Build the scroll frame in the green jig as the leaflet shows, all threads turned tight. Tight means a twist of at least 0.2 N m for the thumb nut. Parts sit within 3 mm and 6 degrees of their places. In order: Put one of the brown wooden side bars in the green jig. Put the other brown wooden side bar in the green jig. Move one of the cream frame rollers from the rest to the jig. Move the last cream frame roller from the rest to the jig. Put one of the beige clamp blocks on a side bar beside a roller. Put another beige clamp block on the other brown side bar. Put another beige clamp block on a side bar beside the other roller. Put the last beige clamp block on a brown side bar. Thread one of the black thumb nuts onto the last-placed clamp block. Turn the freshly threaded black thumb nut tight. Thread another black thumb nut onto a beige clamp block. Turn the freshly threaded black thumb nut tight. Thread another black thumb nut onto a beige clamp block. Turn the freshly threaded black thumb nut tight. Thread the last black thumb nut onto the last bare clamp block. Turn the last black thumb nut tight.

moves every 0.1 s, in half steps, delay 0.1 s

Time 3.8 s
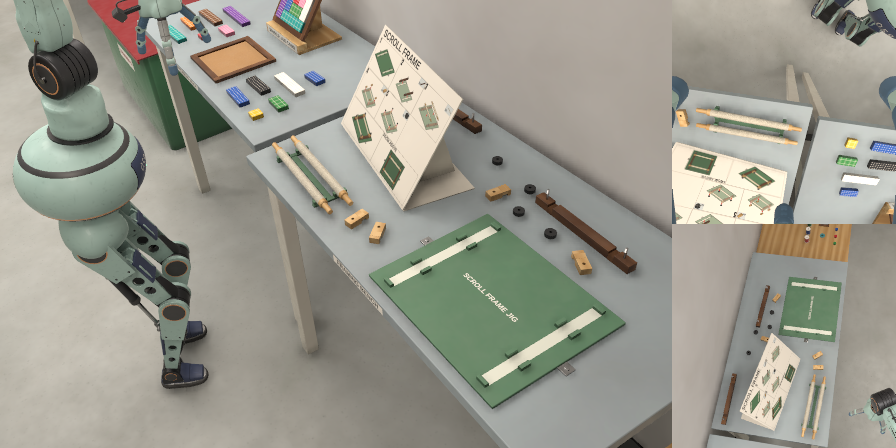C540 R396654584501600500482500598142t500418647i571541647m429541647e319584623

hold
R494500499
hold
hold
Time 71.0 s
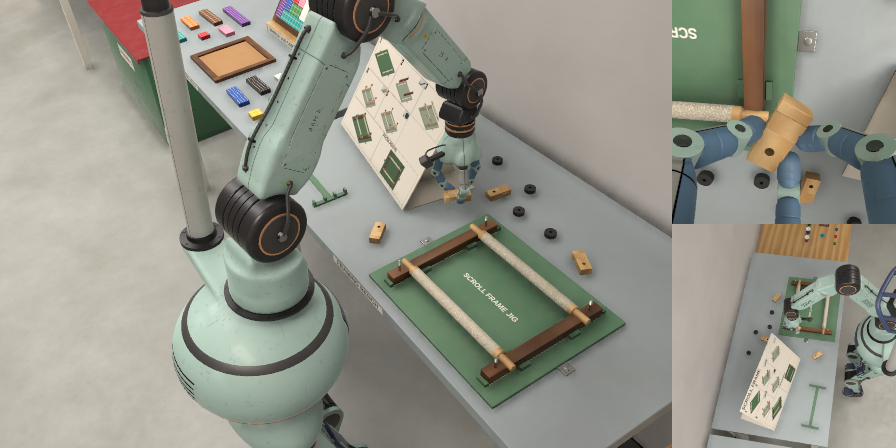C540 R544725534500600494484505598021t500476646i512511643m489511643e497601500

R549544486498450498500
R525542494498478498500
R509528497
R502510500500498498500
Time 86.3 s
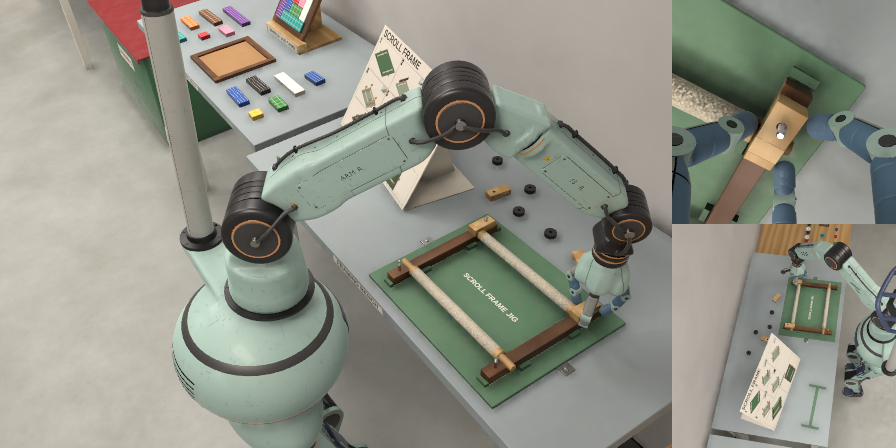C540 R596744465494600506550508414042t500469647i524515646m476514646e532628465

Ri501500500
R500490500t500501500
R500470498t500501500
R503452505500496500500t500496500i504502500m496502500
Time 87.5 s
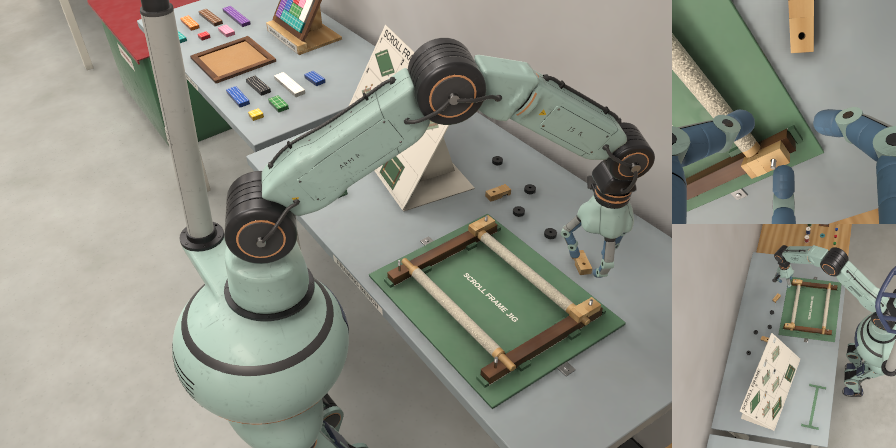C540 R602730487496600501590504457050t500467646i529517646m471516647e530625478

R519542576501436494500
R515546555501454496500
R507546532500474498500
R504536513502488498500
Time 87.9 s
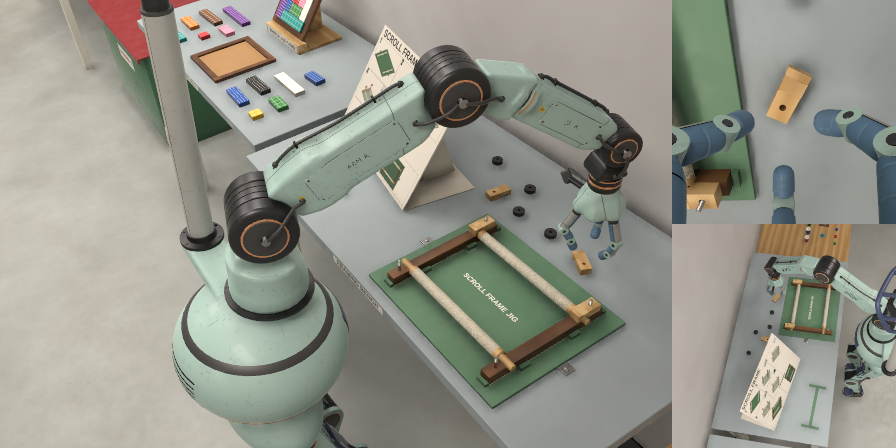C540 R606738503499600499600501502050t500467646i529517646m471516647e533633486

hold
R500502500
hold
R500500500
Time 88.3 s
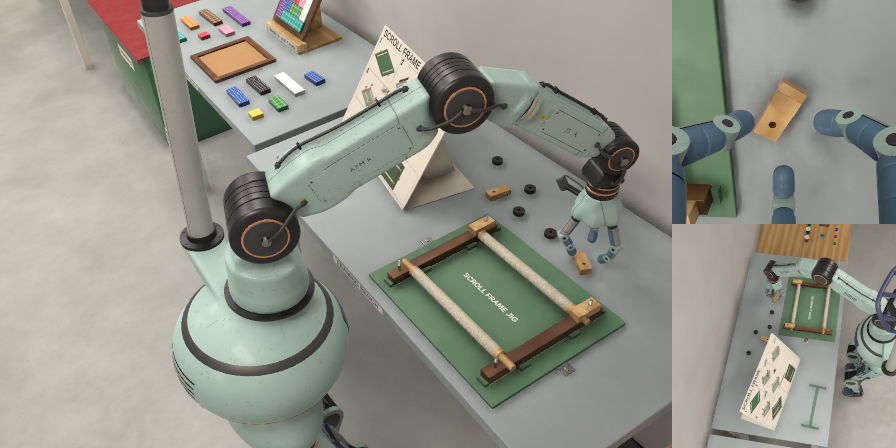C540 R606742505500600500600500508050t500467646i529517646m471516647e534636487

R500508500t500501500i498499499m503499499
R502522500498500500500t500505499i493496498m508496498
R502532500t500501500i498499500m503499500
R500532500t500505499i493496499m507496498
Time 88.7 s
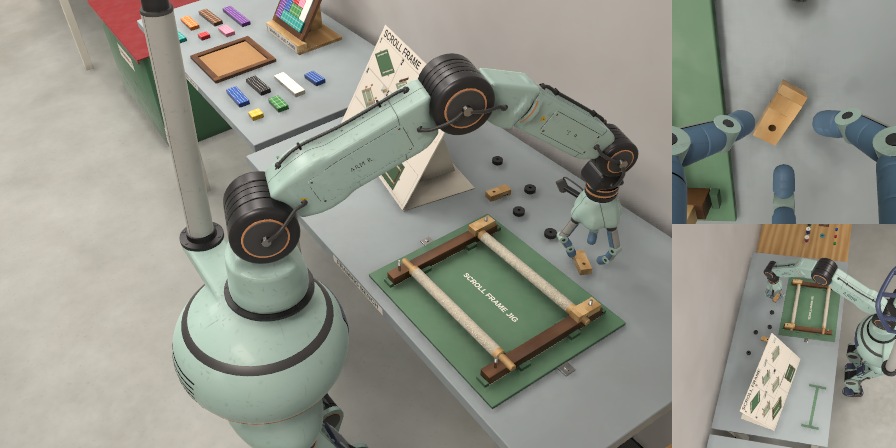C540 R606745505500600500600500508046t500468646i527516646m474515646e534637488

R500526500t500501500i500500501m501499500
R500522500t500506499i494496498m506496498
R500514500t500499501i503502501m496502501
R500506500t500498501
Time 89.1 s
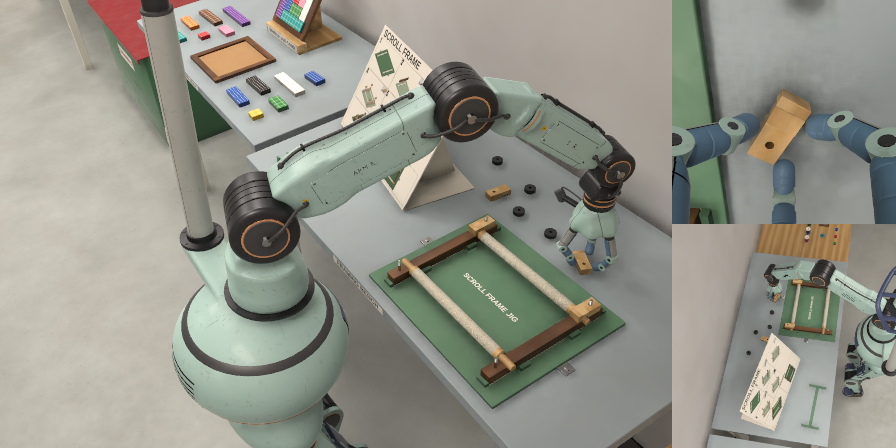C540 R606751505500600500600500508037t500472645i523513646m478512645e536641488

hold
Rt500505501i496498501m504498501
Rt500511500i490494500m509495500
Rt500511500m509495500
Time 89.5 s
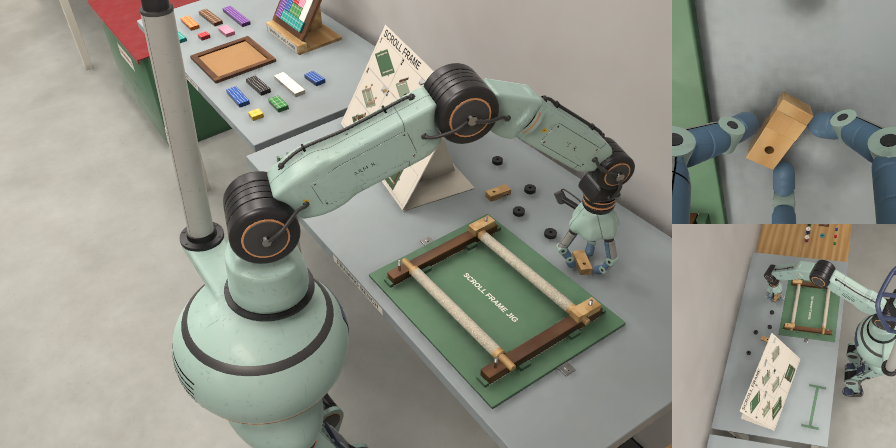C540 R606751505500600500600500508041t500471647i525515646m475514646e536641488

Rt500504498i496497498m504498498
Rt500507495i493494495m507494495
Rt500512493i489491492m511491492
Ri491492495m509491495
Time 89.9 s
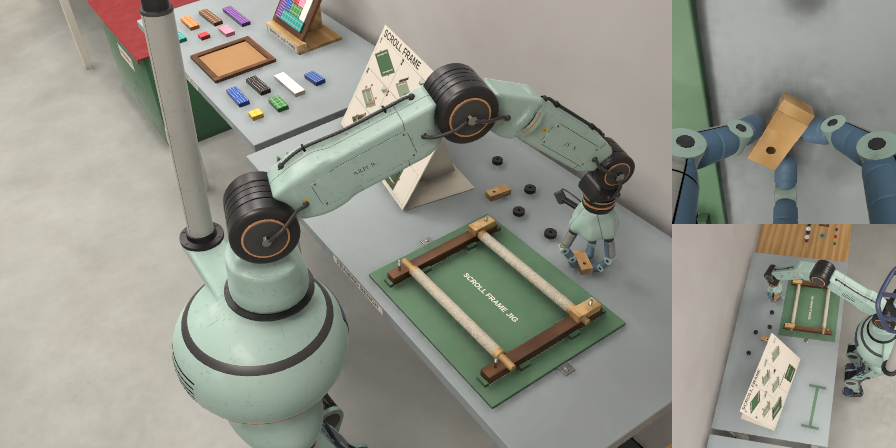C540 R606751505500600500600500508028t500476647i518512646m482512645e536641488

Rt500513495i492492495m508492496
Ri496492497m504493498
Ri498492498m502493498
hold
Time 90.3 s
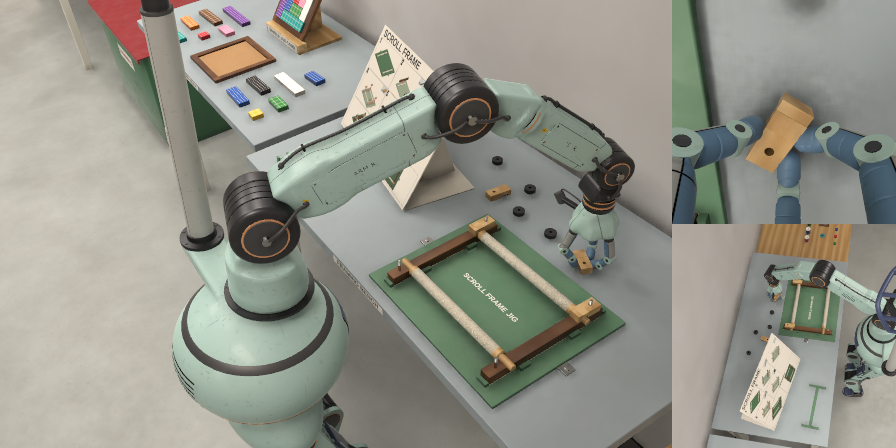C540 R606751505500600500600500508020t500476646i511511642m490511643e536641488

R500496500m500492498
R500478500i499491498m500491498
R499458496
R490448486500502500500
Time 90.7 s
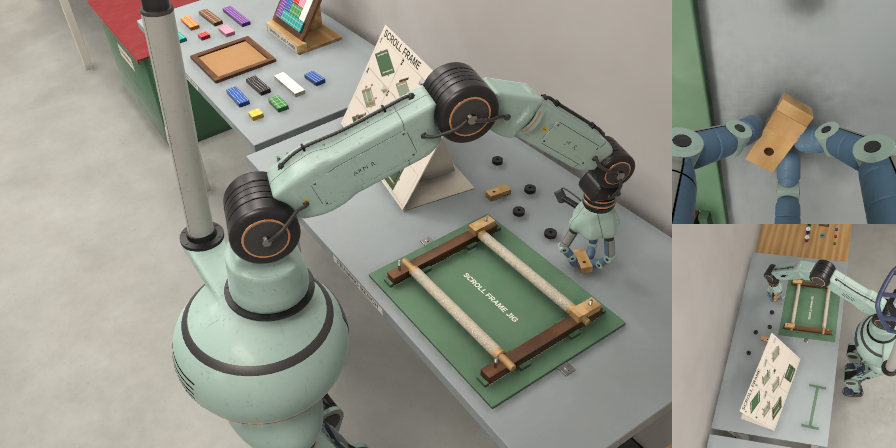C540 R606750505500600500600500508020t500476646i511510643m489510643e536640488

R477448471500508500500i500491499
R457452446500520502500
R439456422501532504500i501491499m499491499
R425466408501542504500
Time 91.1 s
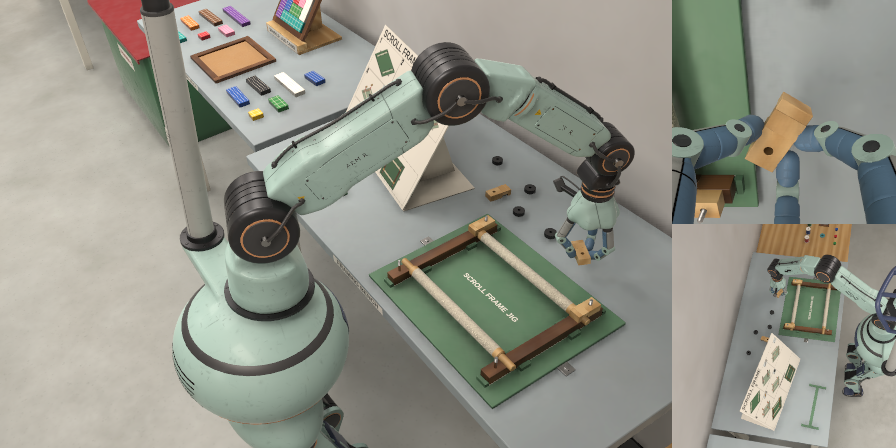C540 R601739498500600500600500500020t500475646i511510643m489510643e531628484

R420472401501550504500
R417476398501554504500
R417480398501556504500
R415480396503558507500t500515494i502490498m498491499
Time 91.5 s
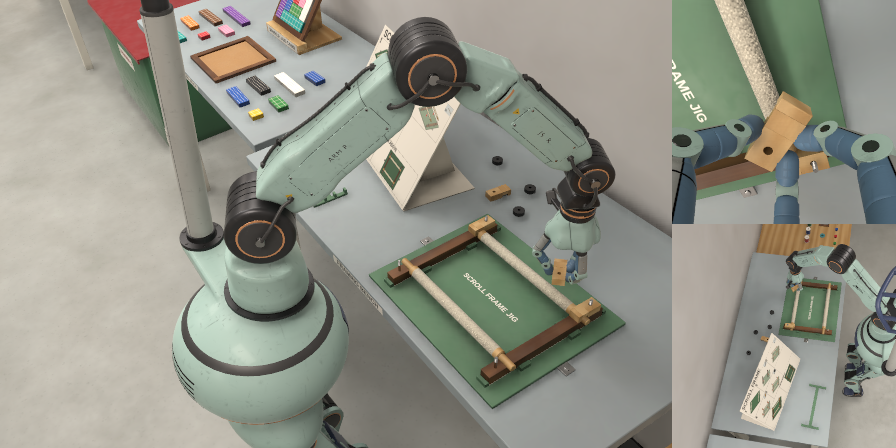C540 R584732477498600502594502466020t500475647i511510644m489510643e521613473

R417480396503558507500
R417484398503554505500
R418492400502548502500
R425504409502540502500
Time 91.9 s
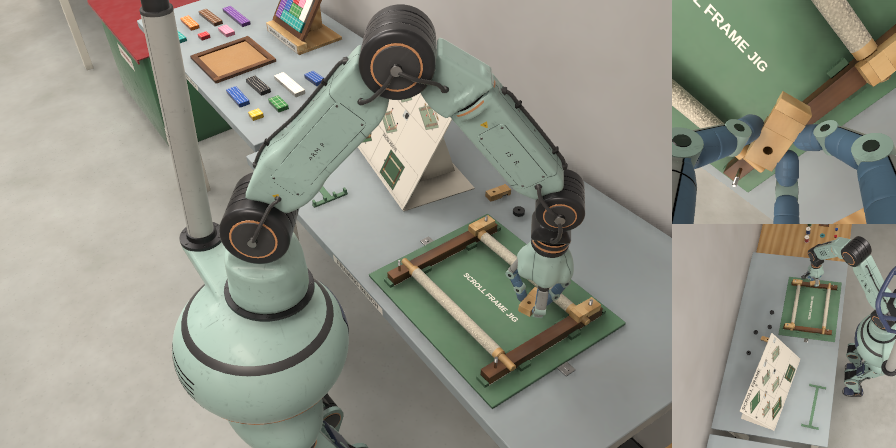C540 R566728455497600506571506430020t500475647i512509643m489509643e510603462

R438516424501530504500
R458528448499518504500i502491499m497490499
R477536470
R490526488
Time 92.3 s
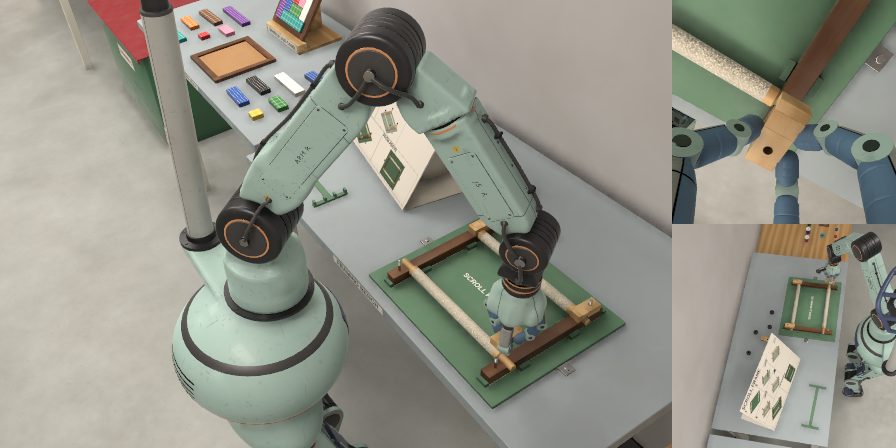C540 R553731439497600508553509416020t500475647i512509643m489509643e506601454

R498508498500500500500
hold
R500500500
hold
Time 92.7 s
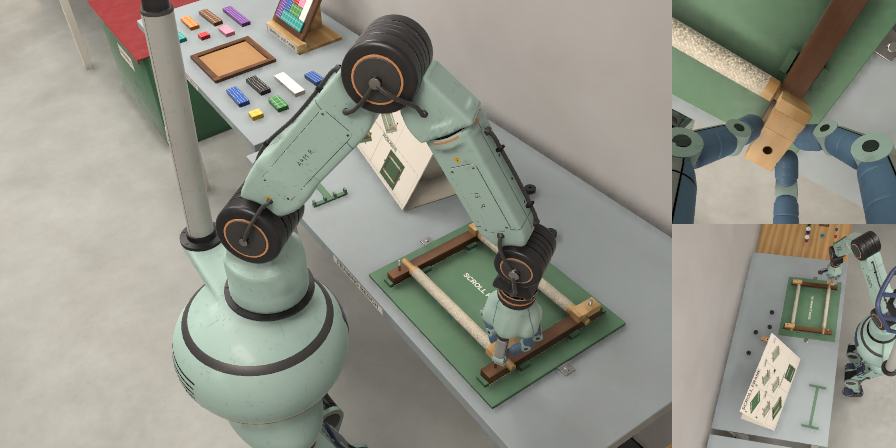C540 R551734438497600508553508415020t500475647i512509644m488509644e508602452

R500504500498500500500
R502508502496500499500
R500510502
R500512500
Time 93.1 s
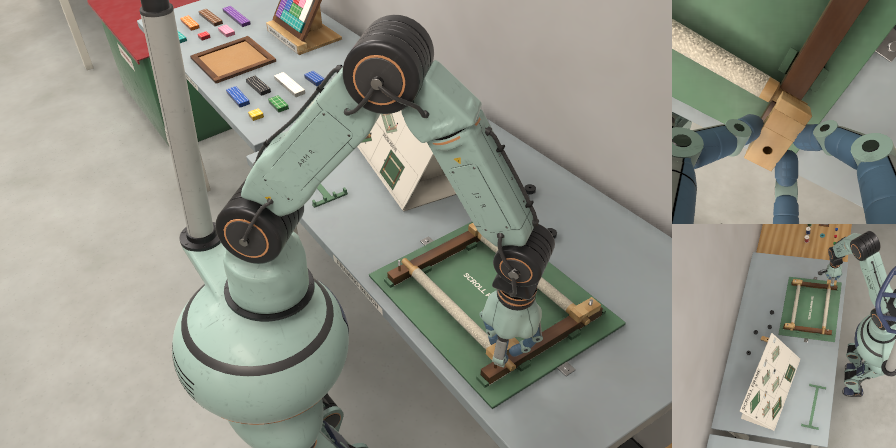C540 R552736438497600506553507415020t500475647i512509644m488509644e508602453

R500512498
R500512500
R500510500
R500512500
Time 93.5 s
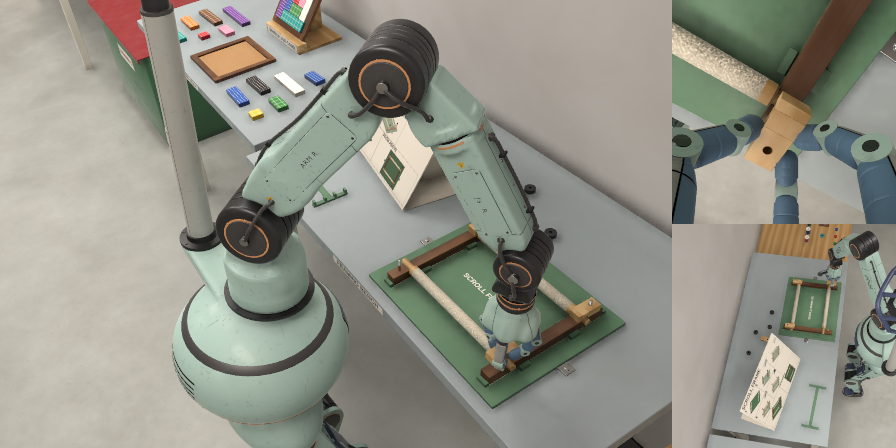C540 R552738438497600506553507415020t500475647i512509644m488509644e510604452

R500512500
R500512500
R500512500
R500512500
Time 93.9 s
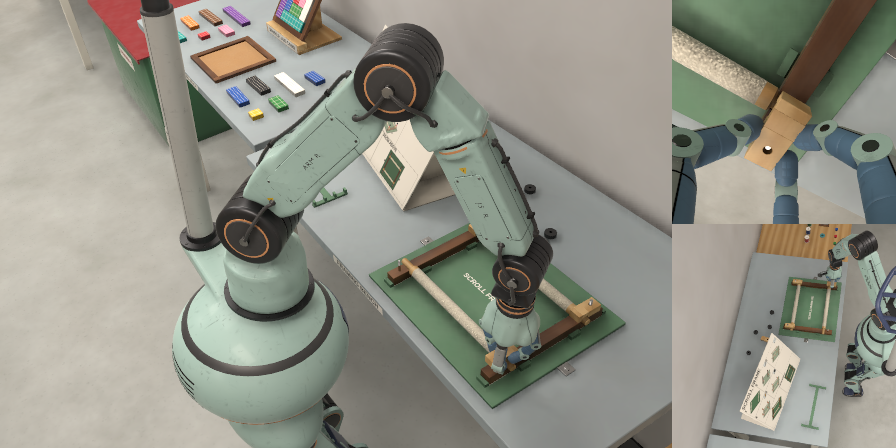C540 R552741438497600506553507415020t500475647i512509644m488509644e511605452

R500510500
R500510500
R500512500
R500512500
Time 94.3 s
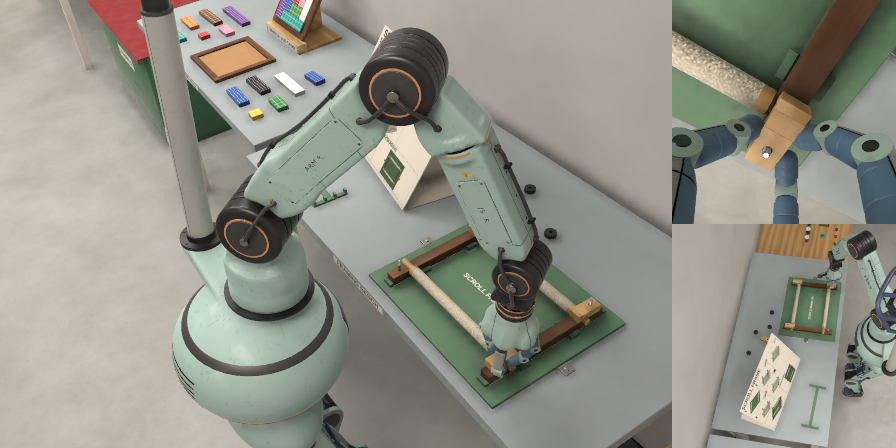C540 R552743438497600506553507415020t500475647i512509644m488509644e513606451

hold
hold
hold
Rt500512495i502494500m498493499
Rt500504499i501498500m499498500
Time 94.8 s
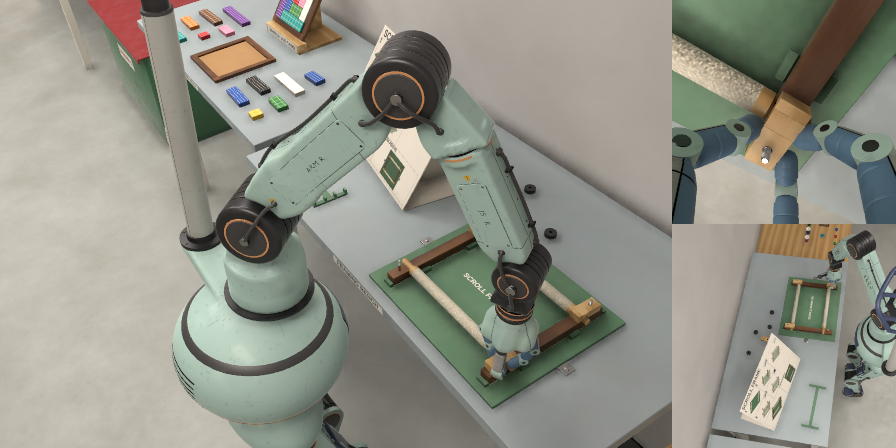C540 R552744438497600506553507415020t500475647i512509644m488509644e514607451

Rt500499500i501501500m499501500
Rt500497500i503502500m497502500
Rt500497499i504502500m496502500
hold
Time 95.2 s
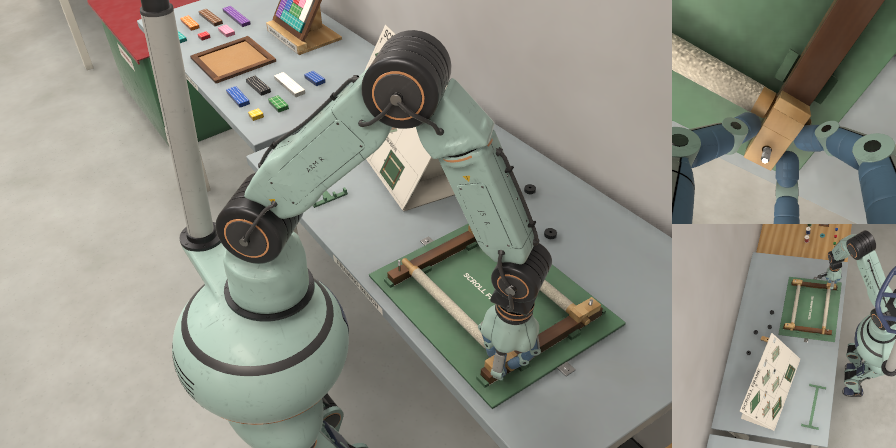C540 R552744438497600506553507415025t500472647i512511643m487511644e514607451

hold
Rt500502500
Rt500500501i508503502m495502501
R500498500i512504503m493503502
R500496500t500499500i515505504m492503502
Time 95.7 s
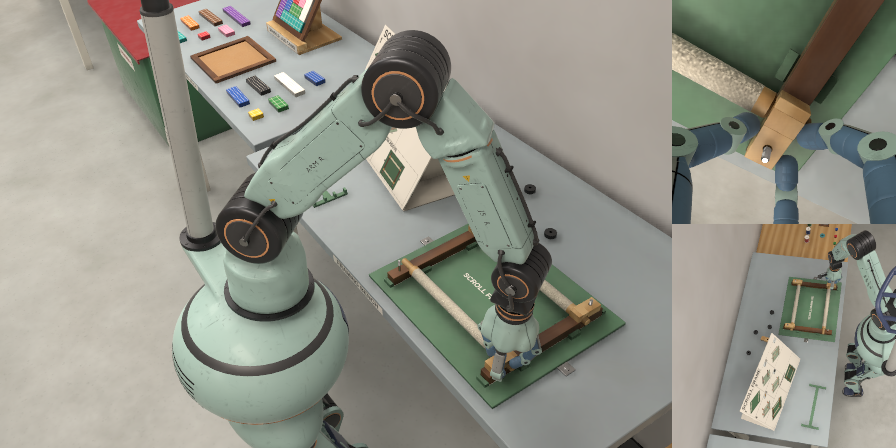C540 R552744438497600506553507415030t500471647i516512643m483512644e514607451

Ri514504504m494502502
Ri504501501m496501501
Ri499500500
Ri496499500
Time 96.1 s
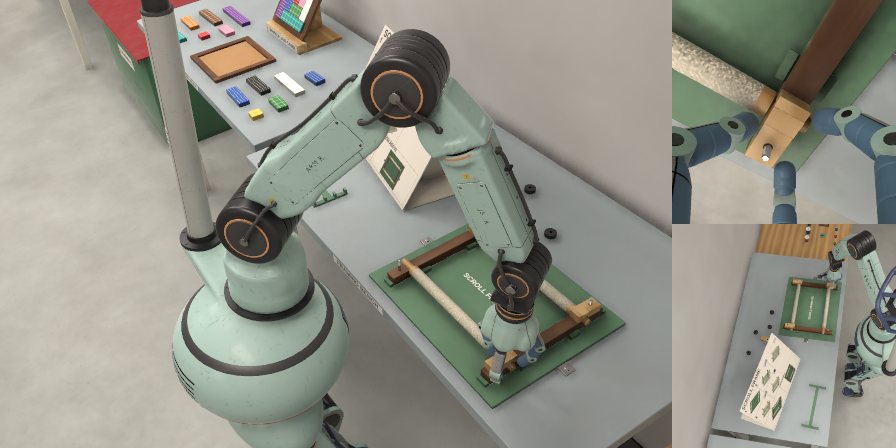C540 R552744438497600506553507415044t500470647i529516647m476515646e513607451

R500496500i497499500
R500478500498500500500
R500456500496500497500
R500440500494500497500
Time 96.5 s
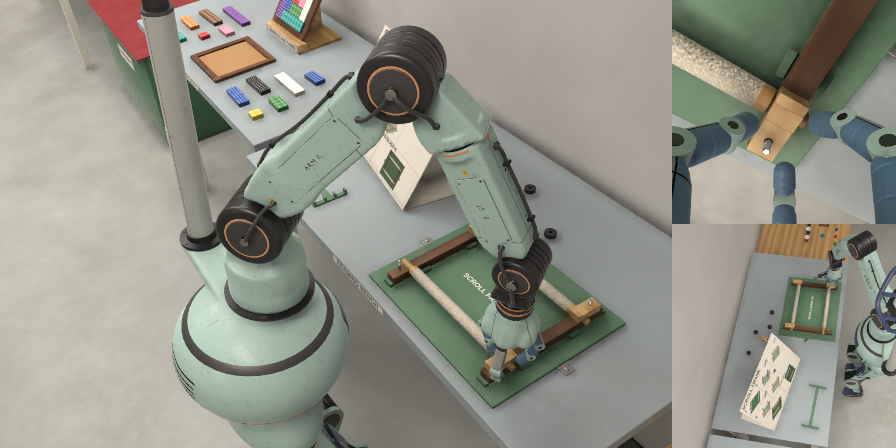C540 R552741437497600505553506415042t500470647i526515647m475515646e512606451

R500436500494500497500
R500440500494500497500
R500450502494500499500
R500472502
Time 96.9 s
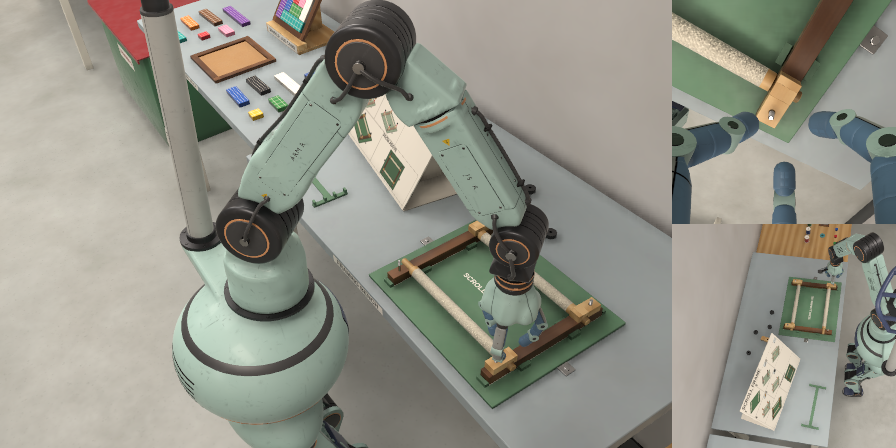C540 R552727437500600501553501415042t500470647i526515647m475515646e503598455

hold
hold
hold
hold
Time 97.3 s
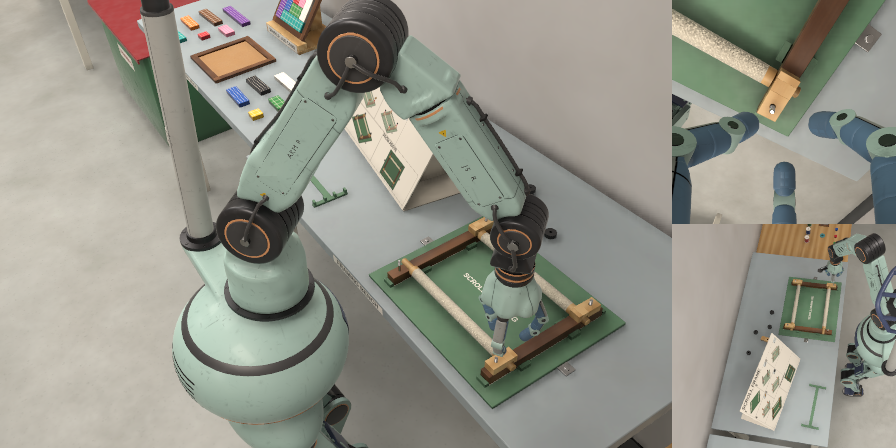C540 R552725437500600500553500415042t500470647i526515647m475515646e500596457

R500500500 B500503500
B501508500
B502514500
B503520500
B503524500
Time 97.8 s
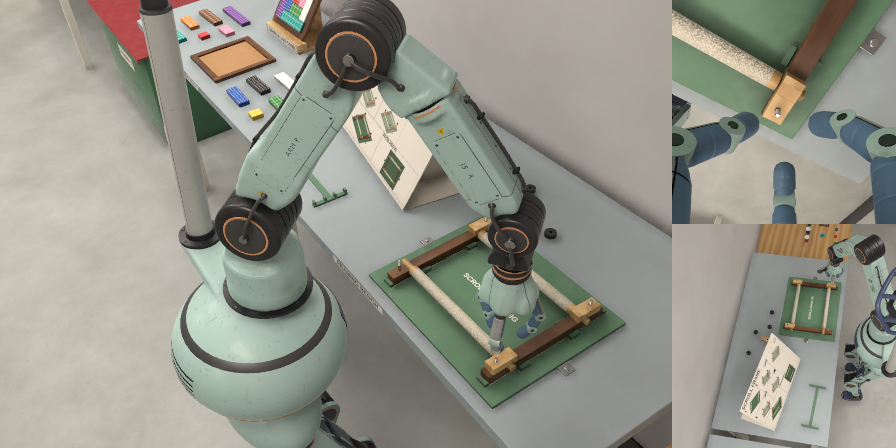C540 R550725440500600500553500415042t500470647i526515647m475515646e499596460

B503528500
B504531500
B504534500
B505536500
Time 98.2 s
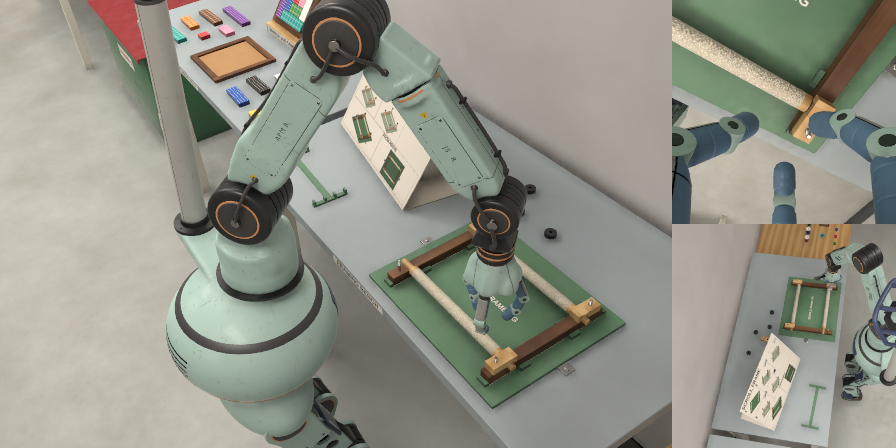C540 R545725451500600500553500415042t500470647i526515647m475515646e494596470

B505536500
B505536500
B504534500
B504531500
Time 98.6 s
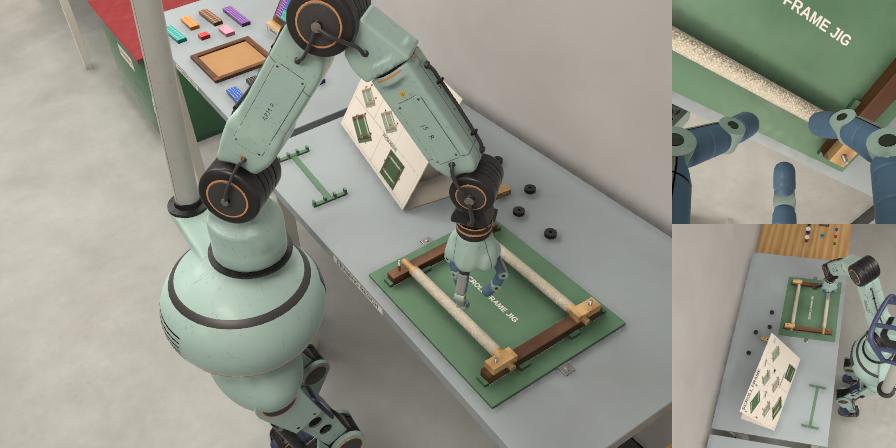C540 R539725466500600500553500415042t500470647i526515647m475515646e488596485

B503528500
B503524500
B502520500
B502515500
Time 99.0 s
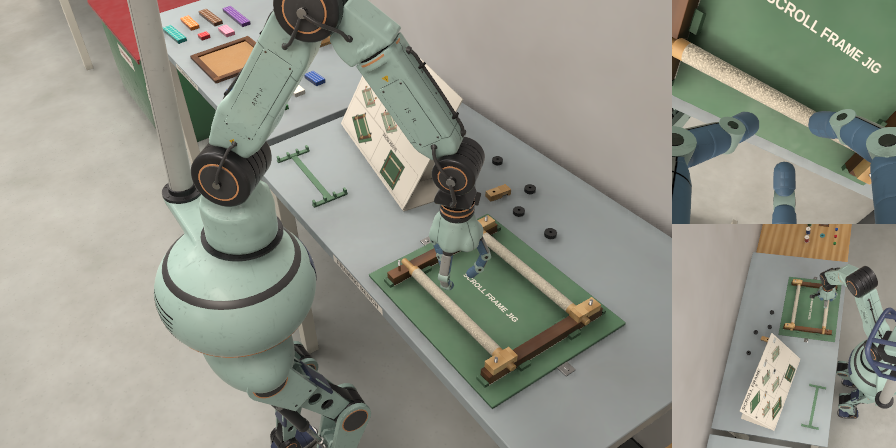C540 R534725477500600500553500415042t500470647i526515647m475515646e482596496

B501509500
hold
hold
hold
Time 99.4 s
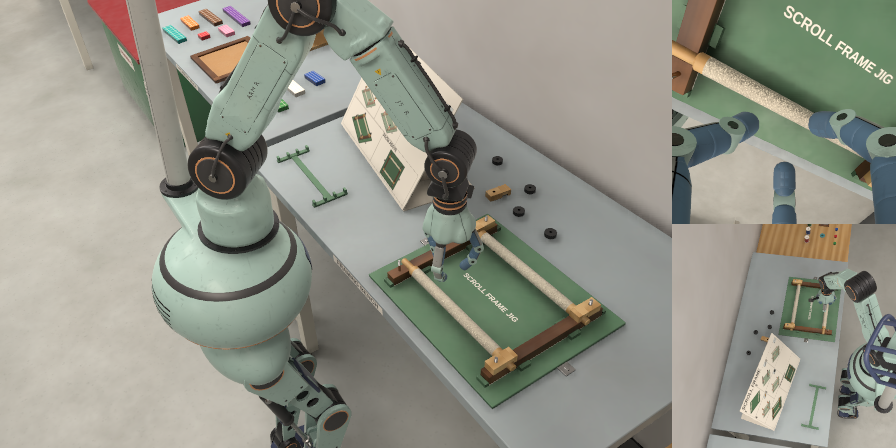C540 R532725481500600500553500415042t500470647i526515647m475515646e480596500

hold
hold
R509502520t500496500i503502500m496502501
R521504542
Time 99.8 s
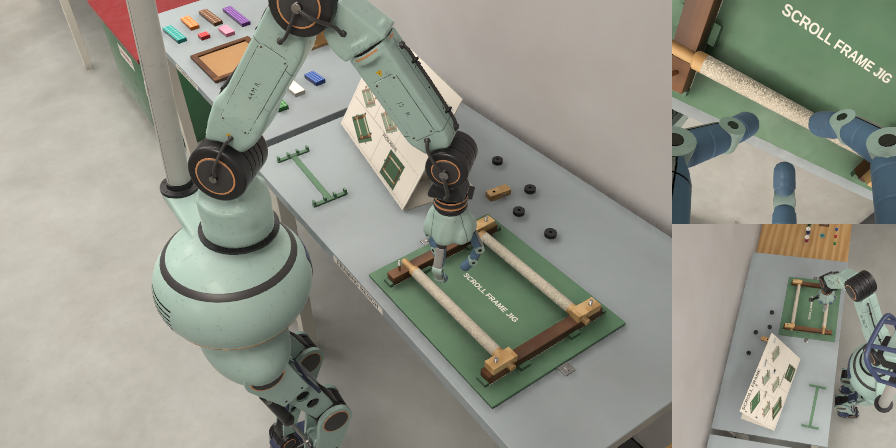C540 R532725481500600500553500415042t500470647i526515647m475515646e481596500

R531506564500502500500t500497500
R538508582500504500500
R543510599500504500500
R550512608500506500500
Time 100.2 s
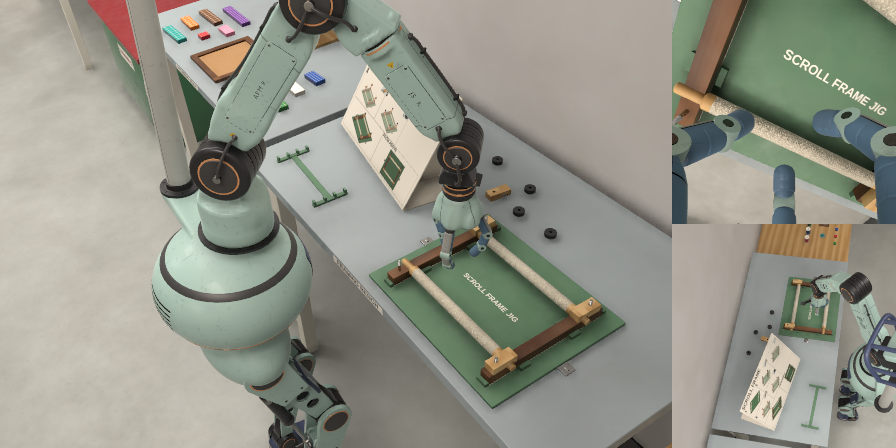C540 R538727494500600500552500414050t500467647i528516647m472517647e484598506

R553514613502506498500
R553514613502508498500
R552510611502508498500
R553510613502508498500
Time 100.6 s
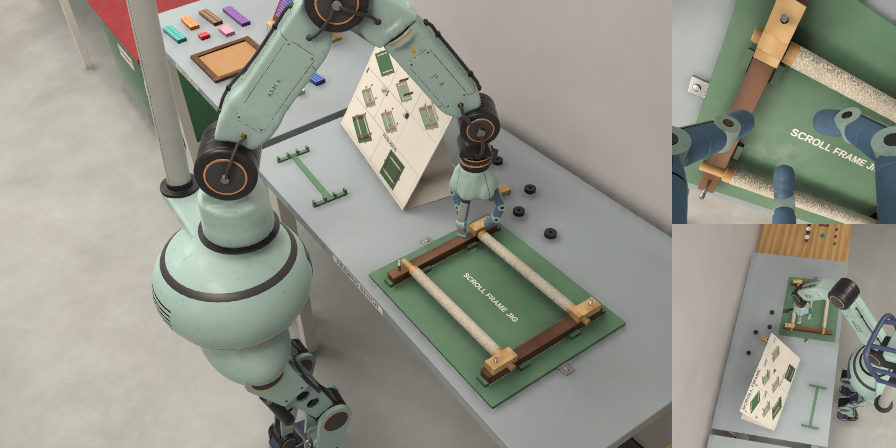C540 R549729517499600499547500412050t500467647i528516647m472517647e491603516

R553512613500508500500
R553512611500506500500
R552516609502506498500
R549520604502506498500
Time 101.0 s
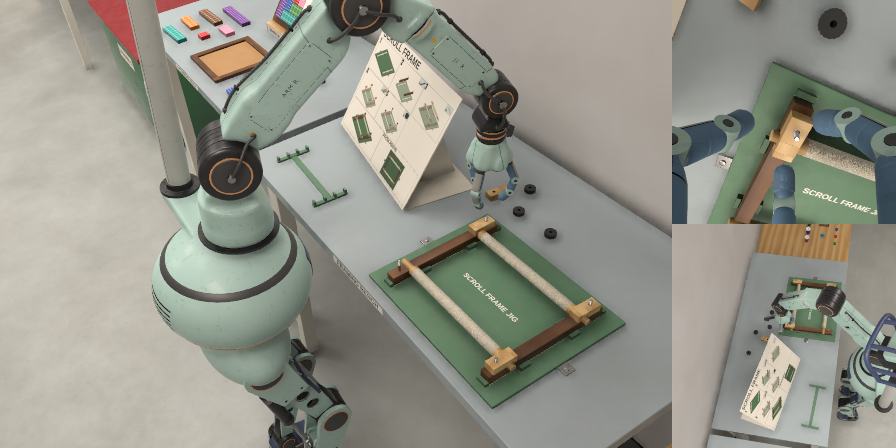C540 R560731542499600499543499409050t500467647i528516647m472517647e498612528

R543528589502504498500
R536534571502504498500
R524540549
R514538527
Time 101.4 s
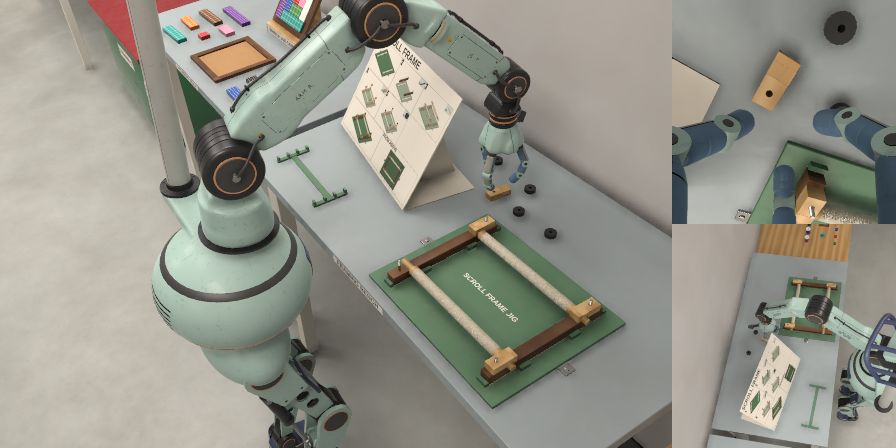C540 R569737562499600500539500408050t500467647i528516647m472517647e505624537

R504524511
hold
hold
R500500498
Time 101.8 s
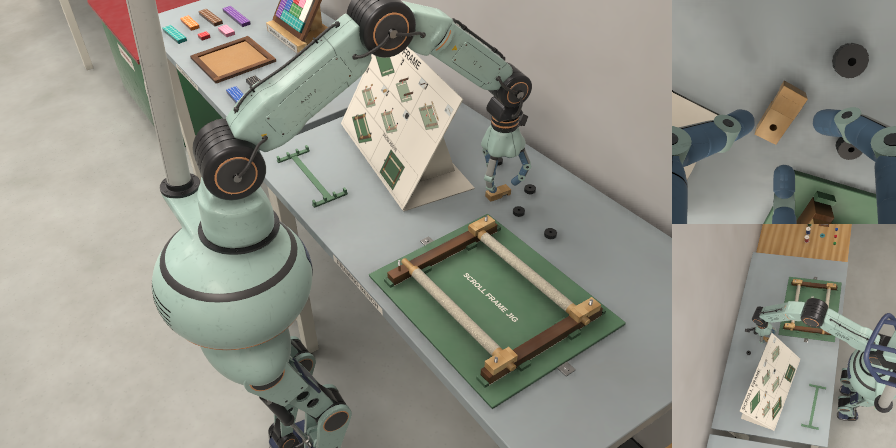C540 R571742565500600500539500408050t500467647i528516647m472517647e507628540

hold
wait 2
R500500498
hold
hold
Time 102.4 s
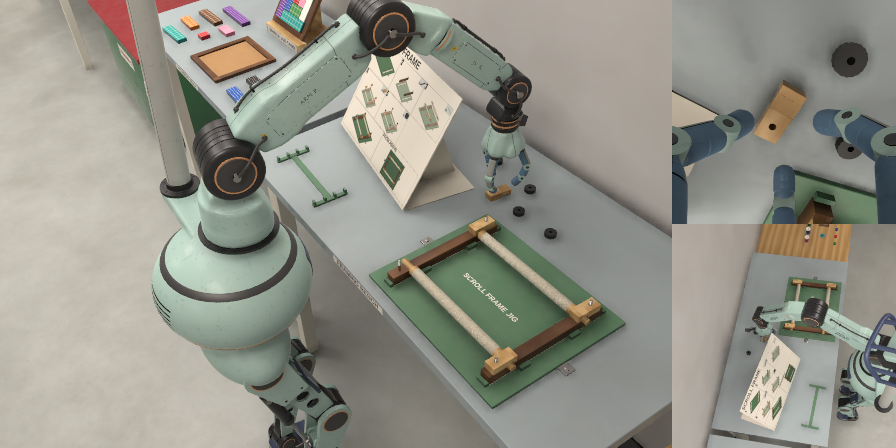C540 R571742565500600500539500408050t500467647i528516647m472517647e507628540

hold
R500514500t500502500i496498499m504498499
R500528498498500500500t500506498i491495497m509495497
R500534498t500503499i496498499m504498499
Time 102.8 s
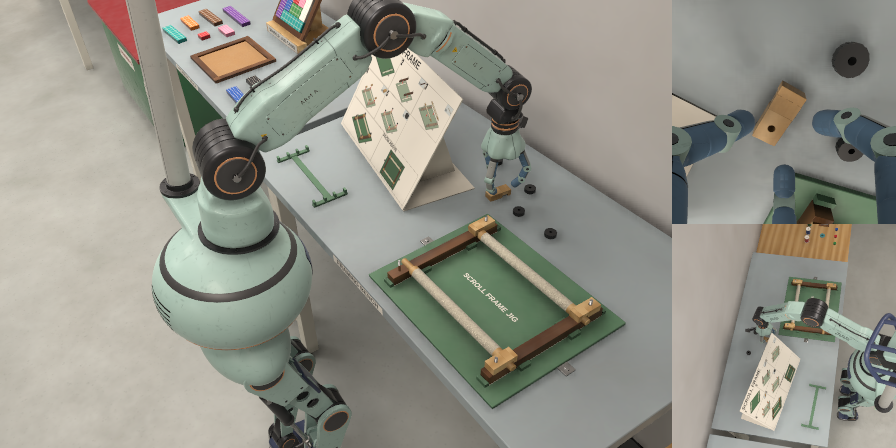C540 R571744565500600500539500408047t500468647i527516647m473516647e507629540

R500532500t500507498i492496497m508495497
R498524500t500499501i503502501m497502501
R498518500
R500510500
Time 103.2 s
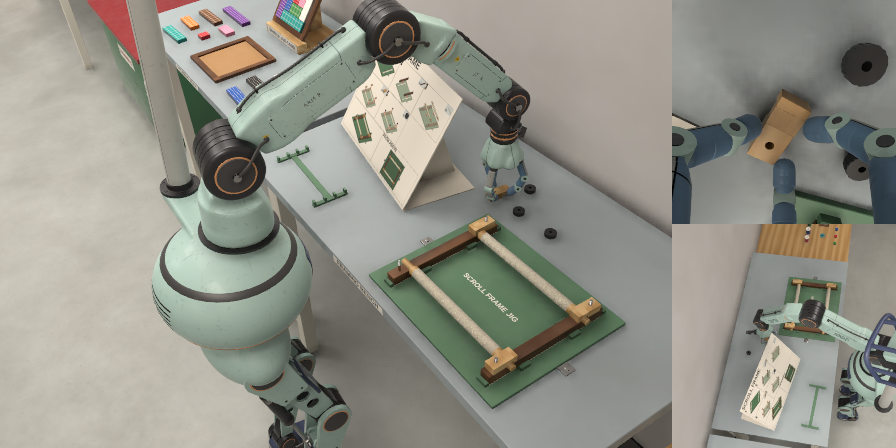C540 R571750565500600499539499408036t500472646i522513645m478513645e509633541

Ri503501501m497501501
hold
Rt500505500i496497500m504497500
Rt500512500i490494500m510494500
Rm510494500
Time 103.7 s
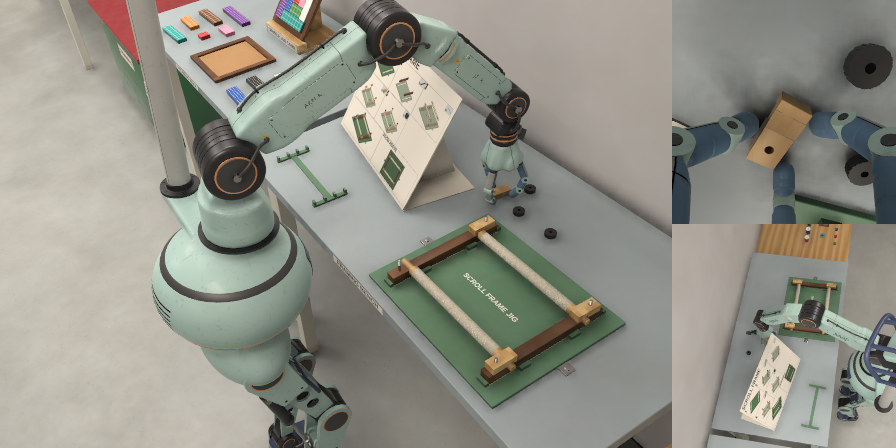C540 R571751565500600500539499408042t500471646i525515646m475515646e510633541

Rt500502499i497498499m503498499
Rt500505496i494495495m506495495
Rt500510494i489491493m511491493
Ri489492494m511492494
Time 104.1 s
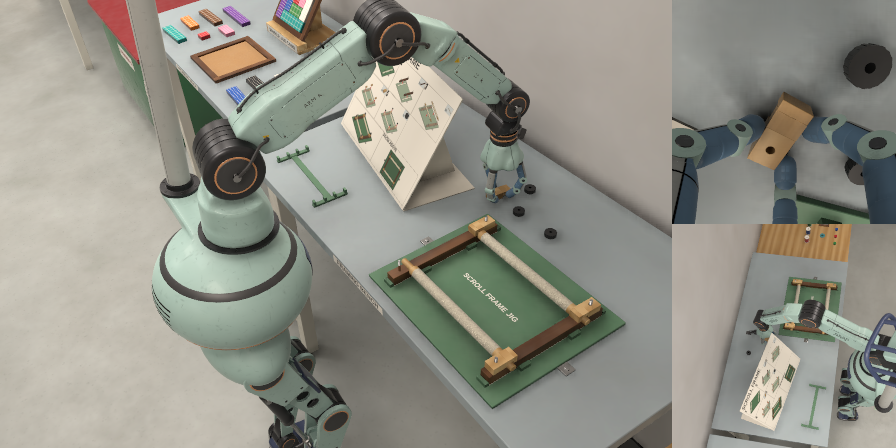C540 R571751565500600500539500408030t500475647i519512646m481512646e510633541

Rt500513495m509493495
Ri496493497m504493497
Ri499493499m501493499
Rm500492499
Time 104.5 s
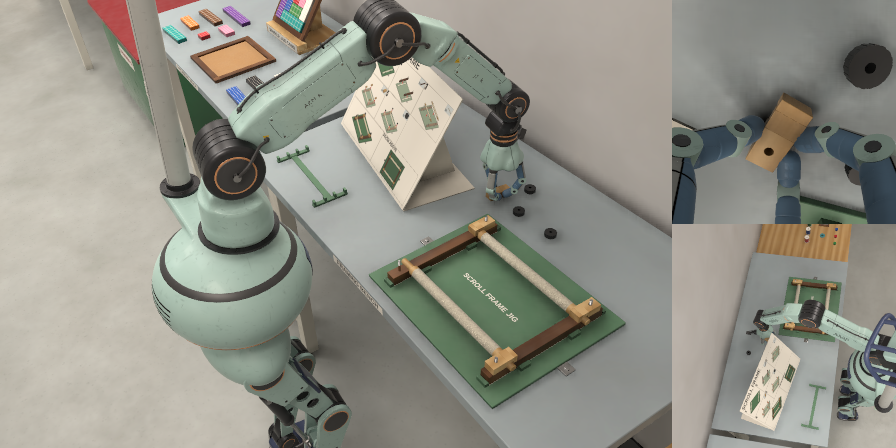C540 R571751565500600500539499408020t500476646i511511642m490511642e510633541

R500496500
R500478500i499491498m500491498
R498458500
R490450490
